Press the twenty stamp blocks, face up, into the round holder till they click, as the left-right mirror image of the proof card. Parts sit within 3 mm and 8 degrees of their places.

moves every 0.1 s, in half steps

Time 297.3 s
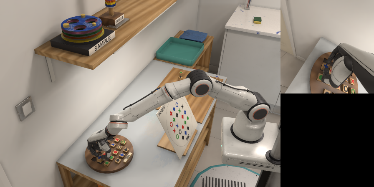C537 R441791497504599485415511552009t524542655i525583657m509562597r486558586l469557578e562679508

R503510499
R501508503
R501508506502502501500
R503506499512502503500
R505504492520500506500
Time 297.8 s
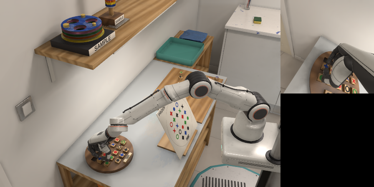C537 R440794497503599489415508553009t524542655i525583657m509562597r486558586l469557578e561681507

R505502492516500505500
hold
R502498501
hold
hold
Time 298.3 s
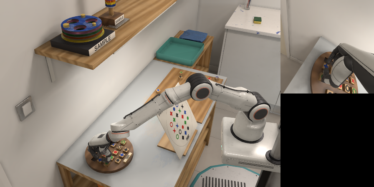C537 R441795496501600496415503553009t524542655i525583657m509562597r486558586l469557578e561681504

Rt501502500i500499500
R503494502t500499500i500499500
Ri500501500
Rt500498500i500502500
R502496501t500496500i499507500m500500502r500500502l500500501
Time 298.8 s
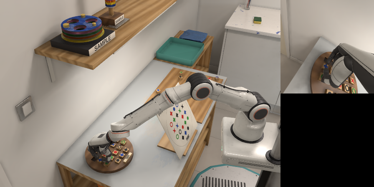C537 R441794496501600496415503553010t524541655i525584657m509562597r486558586l469557578e562681504

R501494503t499492500i498512499m500500503r500500503l500500502
R498488503500498500500t498489502i498514499m500501505l500500502
R492486505502496501500t499493500m500500503r500500503l500500502
R482488510503494502500t500499500m500500505r500500503l500500502
R476494515504494500500t501502499r500500503l501500502
